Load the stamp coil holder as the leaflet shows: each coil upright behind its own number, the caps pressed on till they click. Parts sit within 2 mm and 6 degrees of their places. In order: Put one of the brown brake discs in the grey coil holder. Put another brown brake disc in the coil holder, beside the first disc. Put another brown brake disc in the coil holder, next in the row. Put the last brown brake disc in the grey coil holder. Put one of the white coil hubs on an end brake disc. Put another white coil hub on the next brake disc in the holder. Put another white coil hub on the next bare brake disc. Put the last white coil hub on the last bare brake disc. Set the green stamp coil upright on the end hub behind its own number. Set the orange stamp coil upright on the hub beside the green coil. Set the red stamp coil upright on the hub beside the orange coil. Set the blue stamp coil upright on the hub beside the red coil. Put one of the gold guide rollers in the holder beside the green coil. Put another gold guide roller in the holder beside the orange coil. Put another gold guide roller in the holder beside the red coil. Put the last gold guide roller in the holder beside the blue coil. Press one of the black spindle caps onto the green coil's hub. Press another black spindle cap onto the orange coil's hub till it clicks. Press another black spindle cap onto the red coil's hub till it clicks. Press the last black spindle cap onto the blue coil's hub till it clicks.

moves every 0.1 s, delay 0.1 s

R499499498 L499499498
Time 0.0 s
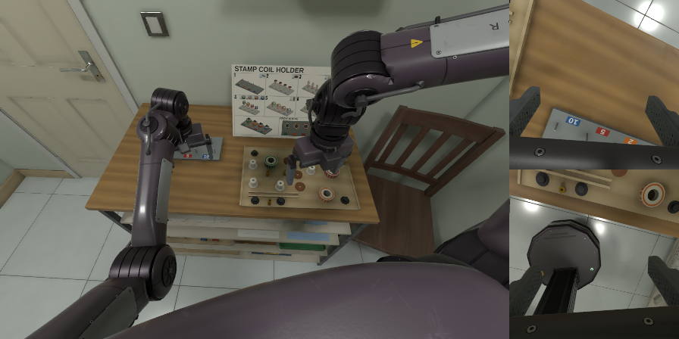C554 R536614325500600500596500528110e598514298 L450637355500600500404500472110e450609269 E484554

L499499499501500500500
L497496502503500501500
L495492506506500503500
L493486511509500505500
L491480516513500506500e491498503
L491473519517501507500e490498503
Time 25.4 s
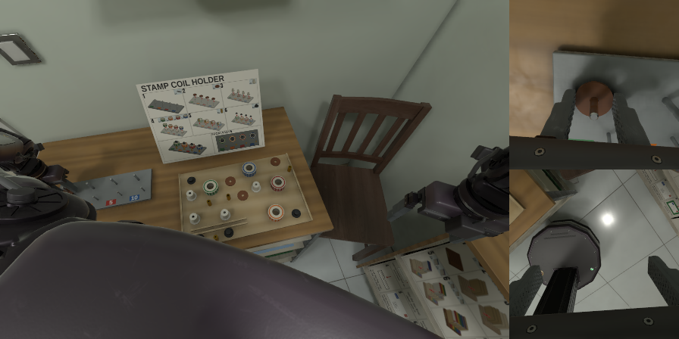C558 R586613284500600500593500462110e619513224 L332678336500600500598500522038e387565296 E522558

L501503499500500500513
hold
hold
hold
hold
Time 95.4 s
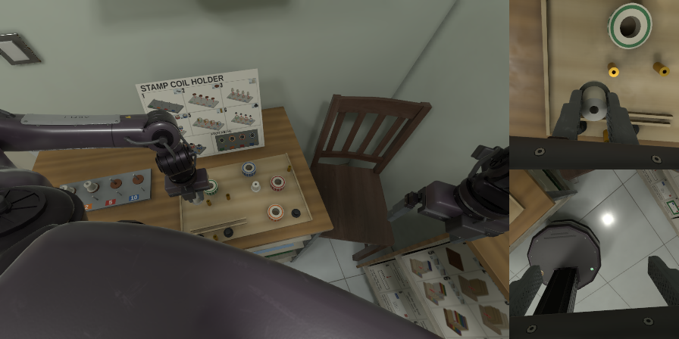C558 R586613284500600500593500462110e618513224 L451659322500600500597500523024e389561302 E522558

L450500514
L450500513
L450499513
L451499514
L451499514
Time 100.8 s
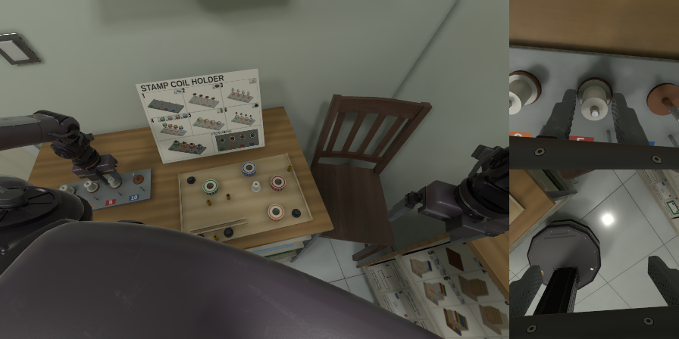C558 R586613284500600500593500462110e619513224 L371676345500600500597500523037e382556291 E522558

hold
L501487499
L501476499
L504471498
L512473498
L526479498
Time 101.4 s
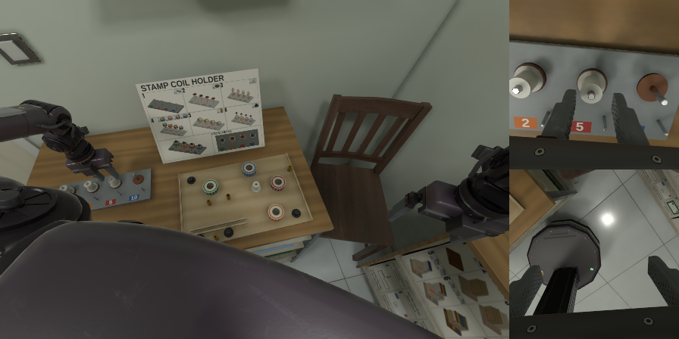C558 R586613284500600500593500462110e619513224 L372667345500600500597500523037e381552287 E522558

L539486498
L548493498
L551497498
L552499497
L553499497
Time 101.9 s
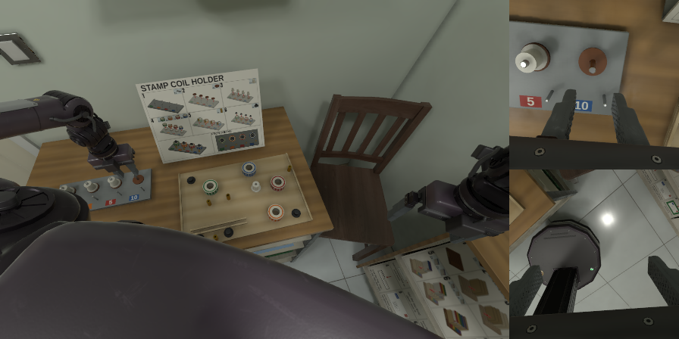C558 R586613284500600500593500462110e618513224 L395662345500600500597500523037e380550285 E522558

L552499497
L553499498
L553499498
L552500497
L552499497e515512525
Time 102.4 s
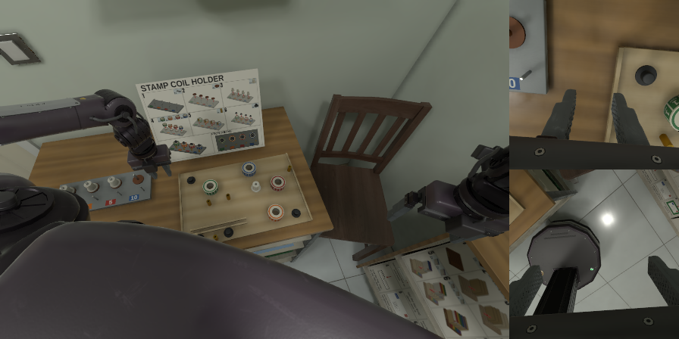C558 R586613284500600500593500462110e618513224 L424662344500600500597500523037e383555293 E522558

L552499497
L552499499
L552500497
L552499497
L552499497
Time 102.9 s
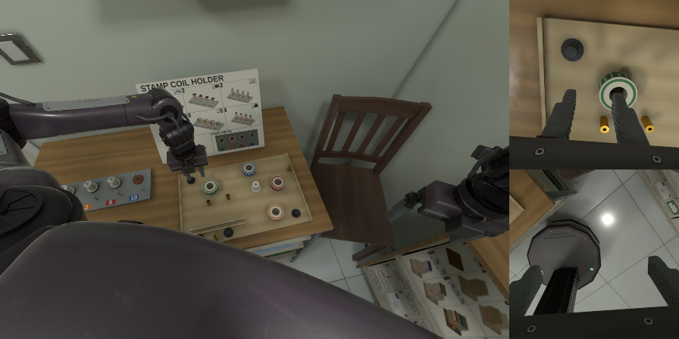C558 R586613284500600500593500462110e618513224 L452662343500600500597500523037e393563306 E522558

L552499497e535513528
L552499498e538511527
L552499498e542507526
L551500497e545502525
L550503497e547498523
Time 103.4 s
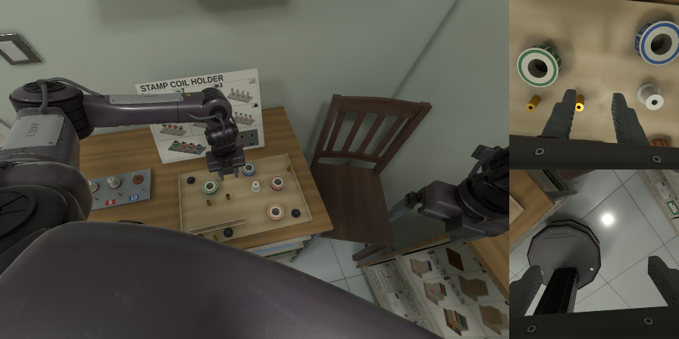C558 R586613284500600500593500462110e618513224 L481662342500600499597500523037e412569321 E522558

L547507497e547501518
L536514498
L523520498
L510519498
L502514499
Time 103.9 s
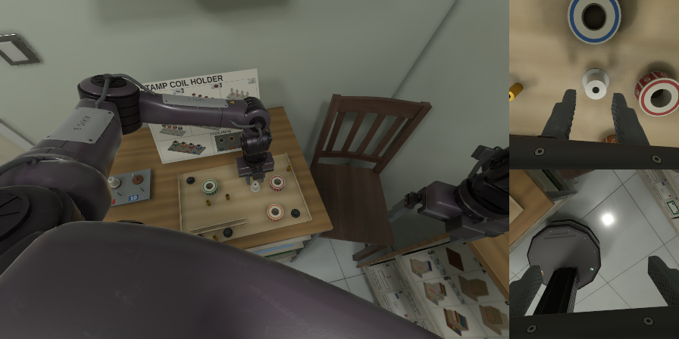C558 R586613284500600500593500462110e617513224 L500669342500600499597500523037e433571328 E522558

L498507500
hold
hold
L500499499
hold
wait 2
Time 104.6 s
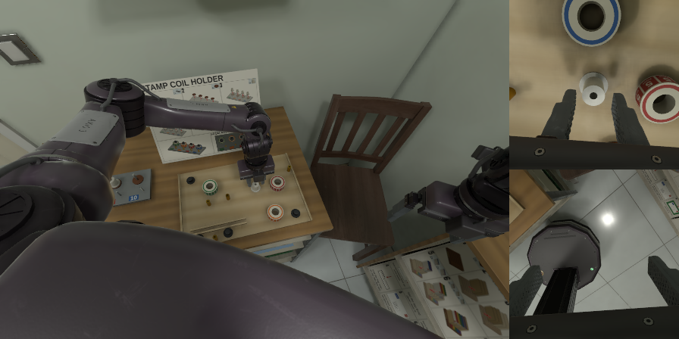C558 R586613284500600500593500462110e618513224 L501672342500600500597500523037e434573328 E522558

hold
hold
L498500499
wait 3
L499506500
L499513500
L499515499
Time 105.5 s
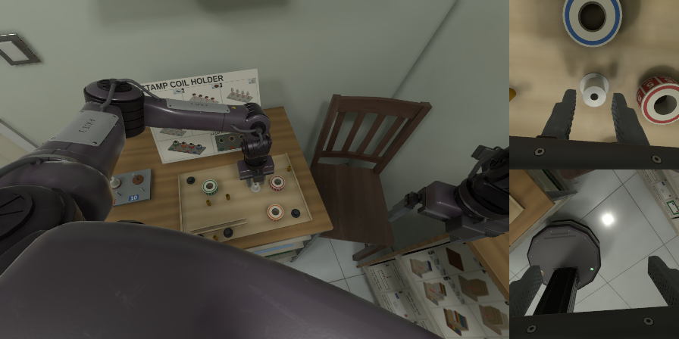C558 R586613284500600500593500462110e618513224 L500673342500600500597500523037e434574328 E522558

L500513499
L499507499
L499502499
hold
L499499499501500500463
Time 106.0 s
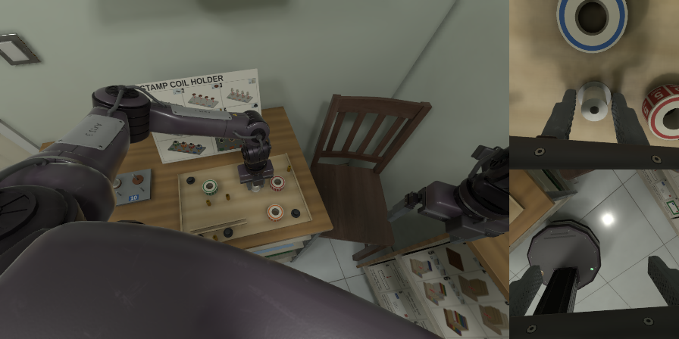C558 R586613284500600500593500462110e618513224 L500679342500600500597500523037e436576327 E522558

hold
hold
hold
hold
hold
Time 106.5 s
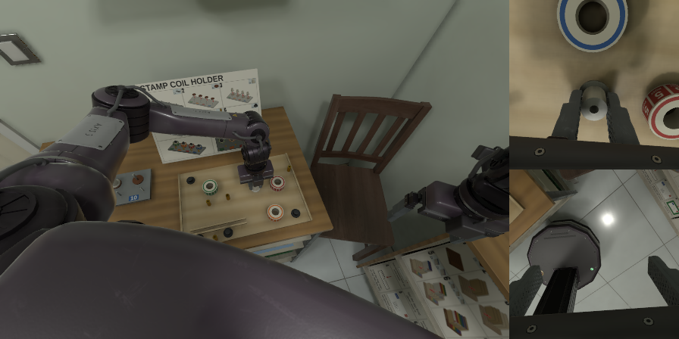C558 R586613284500600500593500462110e618513224 L500679342500600500597500523024e435576327 E522558

hold
hold
L500488499
L499475499
L494465500
L487462500
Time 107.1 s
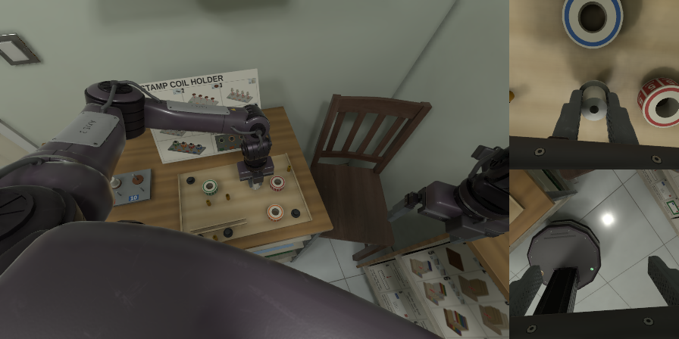C558 R586613284500600500593500462110e618513224 L500672342500600501597500523023e434574328 E522558

L473468501
L460478502
L451489502499500500500
L447496503
L447499503e463488481
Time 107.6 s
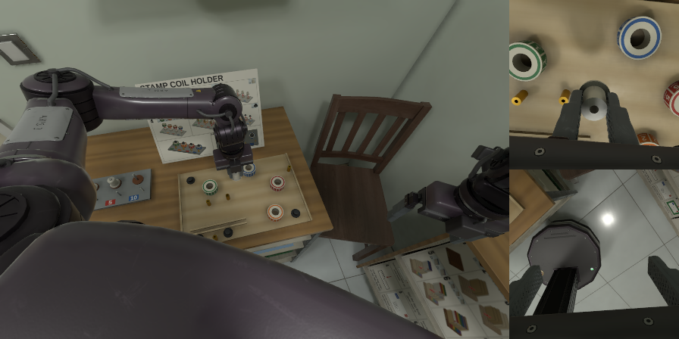C558 R586613284500600500593500462110e618513224 L481659343500600500597500523023e417566324 E522558

L447499503
L447499503
L448500502
L448500503
L447499503
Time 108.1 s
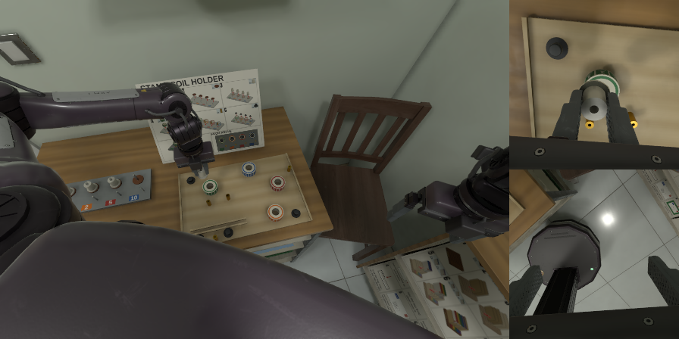C558 R586613284500600500593500462110e618513224 L452659345500600500597500523023e397560311 E522558

L447499502
L447500503
L447499503
L448499503
L448499502
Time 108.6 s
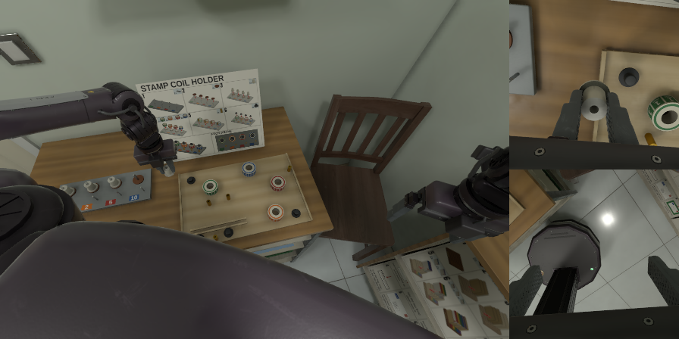C558 R586613284500600500593500462110e618513224 L423659348500600500597500523023e385555296 E522558

L448499503
L449500503
L452503502
L461507501
L472510501
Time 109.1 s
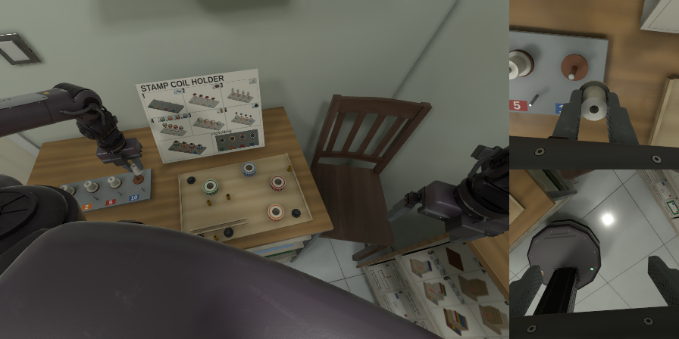C558 R586613284500600500593500462110e619513224 L396661350500600500597500523023e381552288 E522558

L485511500
L496511499
L501507498
hold
hold
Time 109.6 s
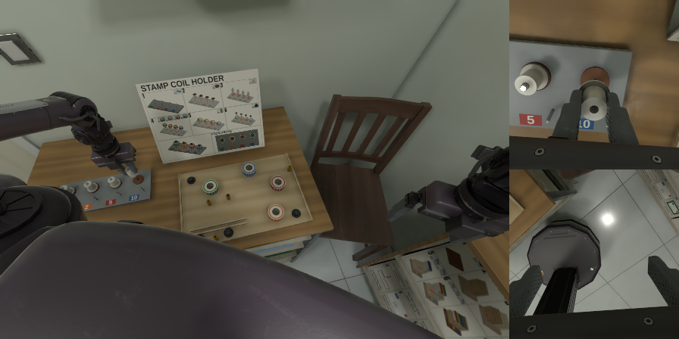C558 R586613284500600500593500462110e618513224 L390666350500600500597500523023e381553289 E522558

hold
L500499499
hold
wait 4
L502498499
hold
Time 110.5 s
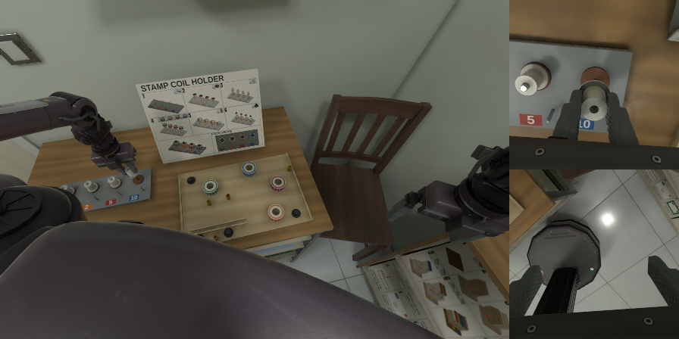C558 R586613284500600500593500462110e618513224 L390666350500600500597500523023e381553289 E522558

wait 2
L501500498
L501502498
L501504498
L500504499
L500504499
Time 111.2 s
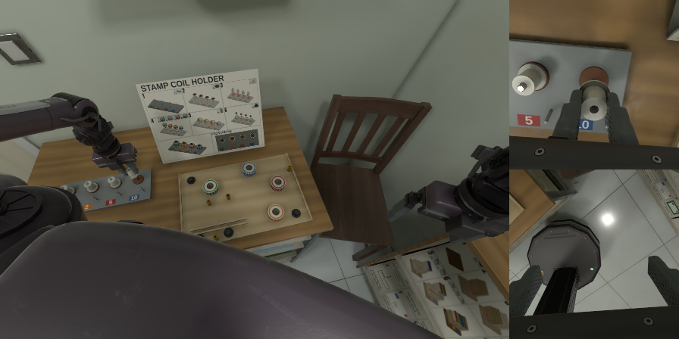C558 R586613284500600500593500462110e618513224 L390667350500600500597500523023e382554290 E522558

L501504499
L501504499
L500504499
L500504498
L501504499
